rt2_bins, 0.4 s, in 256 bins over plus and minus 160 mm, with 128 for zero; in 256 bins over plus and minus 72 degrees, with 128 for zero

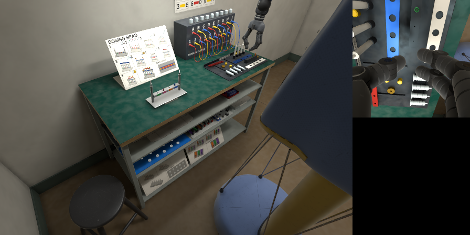R 659 -487 925, 1 11 -99, -100 -3 -2, 16, tips 0 -20 176, 15 18 178, -15 18 178. Base. Camera -54 722 1474, 58 -45 -68, -62 -79 -1

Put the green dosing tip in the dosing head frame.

0 126 82 107 119 130 126 227 128 128 128 128 128 128 128 128 128 128 128 128
